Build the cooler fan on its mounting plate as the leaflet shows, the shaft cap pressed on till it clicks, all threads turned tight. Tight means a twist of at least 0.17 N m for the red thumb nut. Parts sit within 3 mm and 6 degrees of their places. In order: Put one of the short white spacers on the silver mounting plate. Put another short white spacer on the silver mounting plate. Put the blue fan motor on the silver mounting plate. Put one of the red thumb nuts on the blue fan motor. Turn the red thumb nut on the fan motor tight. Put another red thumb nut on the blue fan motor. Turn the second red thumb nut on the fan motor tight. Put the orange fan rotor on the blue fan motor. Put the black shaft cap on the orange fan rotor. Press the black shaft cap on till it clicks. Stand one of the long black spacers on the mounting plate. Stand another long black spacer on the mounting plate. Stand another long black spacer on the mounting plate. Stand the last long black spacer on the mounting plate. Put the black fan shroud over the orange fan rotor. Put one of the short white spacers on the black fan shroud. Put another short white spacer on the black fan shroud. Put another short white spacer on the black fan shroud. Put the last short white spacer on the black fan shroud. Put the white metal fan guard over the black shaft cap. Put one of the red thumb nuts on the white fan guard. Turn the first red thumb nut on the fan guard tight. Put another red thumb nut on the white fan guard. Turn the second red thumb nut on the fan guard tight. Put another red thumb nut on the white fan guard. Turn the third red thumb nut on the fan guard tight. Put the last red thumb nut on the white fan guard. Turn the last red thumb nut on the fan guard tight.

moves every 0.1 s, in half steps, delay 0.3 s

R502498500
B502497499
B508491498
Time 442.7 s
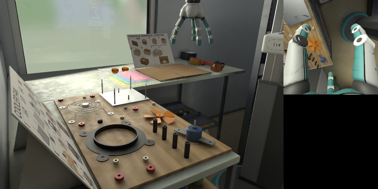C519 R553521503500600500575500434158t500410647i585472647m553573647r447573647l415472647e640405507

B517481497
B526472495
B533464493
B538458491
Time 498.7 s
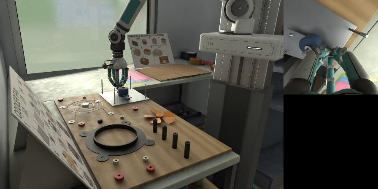C519 R469585546500600500479500598013t500486647i514496647m508512647r492512647l486495647e530442529

R504498501500392500500
R504498499500392500500
R502498498500394500500
R502498498500394500500
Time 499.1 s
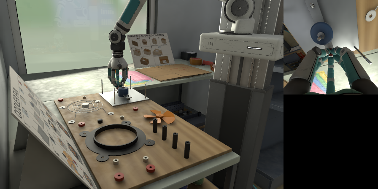C519 R469585546500600500415500553013t500486647i514496647m508512647r492512647l486495647e530442530

R502498500500392500500
R502498500500392502500
R502498500500392502500
R504498499500392500500
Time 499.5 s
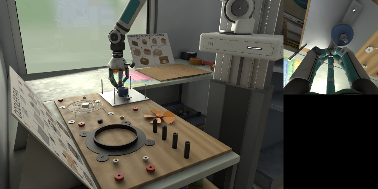C519 R470585545500600500401500488013t500486647i514496647m508512647r492512647l486495647e530442529

R502498498500392500500
R502498498500392502500
R502498500500394502500
R504498501502394500500
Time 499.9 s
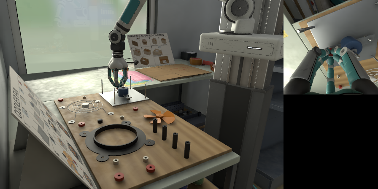C519 R470585545500600499448500415013t500486647i514496647m508512647r492512647l486495647e530442529

R502498500502392500500
R502498498500392500500
R502498500500392500500
R502498500500392500500
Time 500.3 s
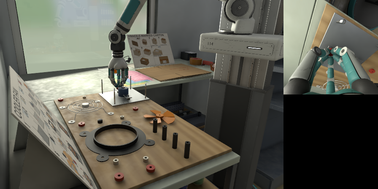C519 R470585546500600500514500401013t500486647i514496647m508512647r492512647l486495647e530442529

R502500500500406502500
R504508499500446502500
R504514499500496500500
R502510498500550500500
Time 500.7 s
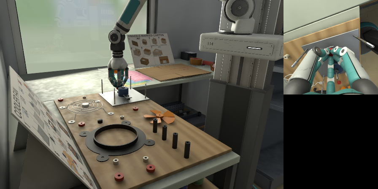C519 R469585546500600500584500446013t500486647i514496647m508512647r492512647l486495647e530442529

R502510498500590500500
R502510500500606500500
R502508500500610500500l501500499
R502508498498610500500
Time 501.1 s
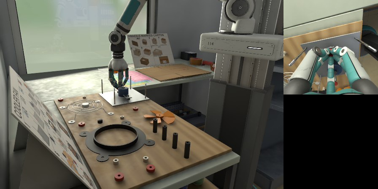C519 R469586546500600500567500426013t500486647i514495646m509512646r492512646l486495647e530443530

R502508498498610500500
R502508498500610500500
R502508498500610498500
R502508498500610498500
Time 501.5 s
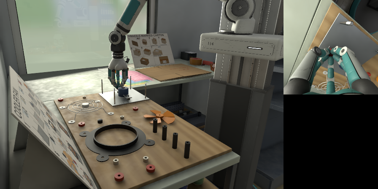C519 R469586546500600499495499400013t500486647i514495646m509511646r492512646l487495646e530443530

R502508498500610500500i500501501m499500501l500500501
R502508498500610500500t500500499i500502501r499500501
R502508498500610500500
R502510498500610500500i500502500
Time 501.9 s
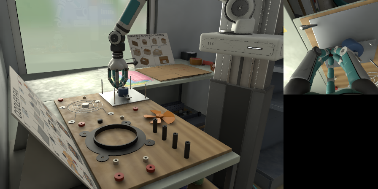C519 R469586546500600500432500426012t500486647i514495646m509511646r492511646l487495646e529443530

R502510500500610500500m500501500
R504510501498610500500t500500501l500501500
R504510499498610500500i501503500
R502508498500612500500
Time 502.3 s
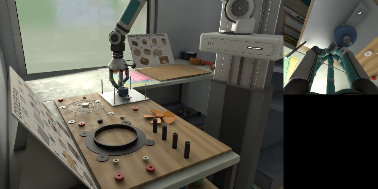C519 R469586546500600500400500506012t500486646i513495647m508511647r492511647l487495647e529443529

R502508498500610498500m500501500l499500500
R502508498500610500500i501503500
R502508498500610500500m500501500
R502508498498610500500
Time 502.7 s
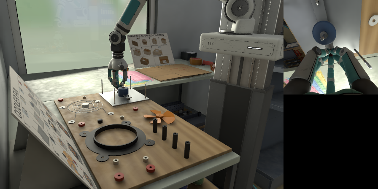C519 R469586546500600500434500576012t500486647i513495647m508511647r492512647l487496647e529443530

R502508498498610500500
R502508498500610500500
R502508498500610500500m500499500
R502508498500610500500i502501500
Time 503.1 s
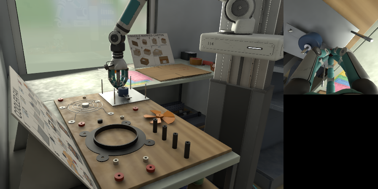C519 R469586546500600500508500600013t500486647i513496646m508512647r492512647l486496647e529443530

R502508498500610500500
R502508498500610500500t500500499
R502508498500610500500i501500501
R502508498500608500500
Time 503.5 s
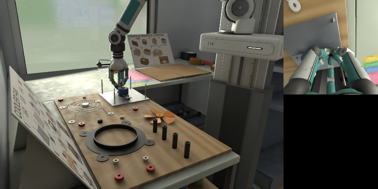C519 R470586546500600500576500565012t500486647i514497646m508512647r492512647l486496646e529443530

R502508498500576500500
Rt500500501i501499501l500500501
R502508498500508502500
Ri500499501
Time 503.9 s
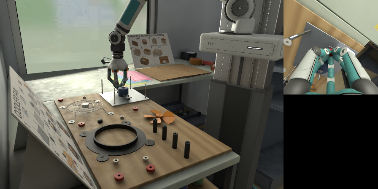C519 R470586546500600500600500504012t500486646i514497646m508511647r492512647l486496646e529443530

R502508498500502500500l500499500
Ri500498501
Rr498499501
R502500498m500500499r498499500
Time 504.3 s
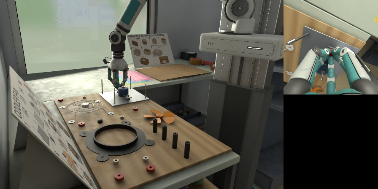C519 R470586546500600500600500497012t500486647i514497647m509511647r492512647l486496647e530443530

R500492498500498500500
R500490498500466500500i500498500
R502492500500424500500m500500501r501500500
R504496501500400500500i500500499r501501500
R502498500500394500500
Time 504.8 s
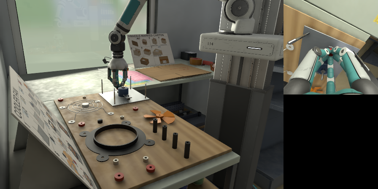C519 R469585545500600500600500507012t500486647i514495647m508511646r490511647l487495647e530442529

R502498498500392500500i500501500
R502498498500392502500
R502496500500392502500
R504496501500392500500
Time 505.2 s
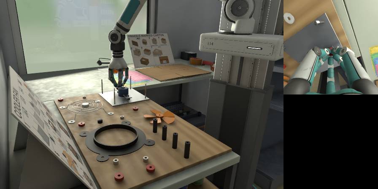C519 R469585546500600500567500574012t500486647i514495647m508511647r491512647l487495647e530442529

R502498500500392500500
R502500498500392500500
R502498500500394500500
R504498501500394500500
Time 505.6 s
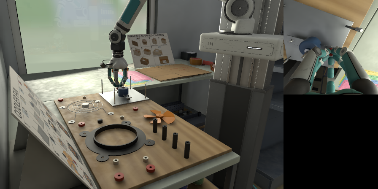C519 R469585546500600500494500600012t500486647i514495647m508511647r491512647l487495647e530442529

R502498500500392500500
R502498498500392500500
R502498498500392500500
R504498499500392500500
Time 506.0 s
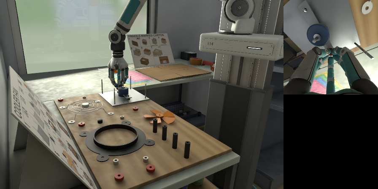C519 R469585546500600500425500566012t500486647i514495647m508511647r491512647l487495647e530442529

R502498500500392500500
R502498500500392500500
R502498500500394500500
R502498498500394502500
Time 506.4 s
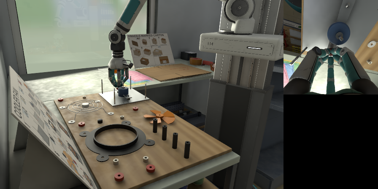C519 R469585546500600500400500493012t500486647i514495647m508511647r491512647l487495647e530442529

R502498498500392502500
R504498501500392500500
R504498501500392500500
R502498500500392500500
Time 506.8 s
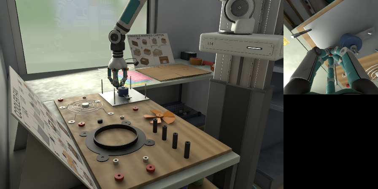C519 R469585545500600500427499431012t500486647i514495647m508511647r491512647l487495647e530442529

R502496498500392500500
R502498498500392502500
R502498500500394502500
R502498500500394500500
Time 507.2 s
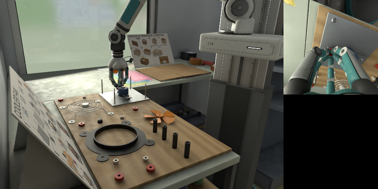C519 R470585546501600500508499400012t500486647i514495647m508511647r491512647l487495647e530442529

R502498500500392500500
R502502498500412502500
R502512498500454502500
R504516501500506500500
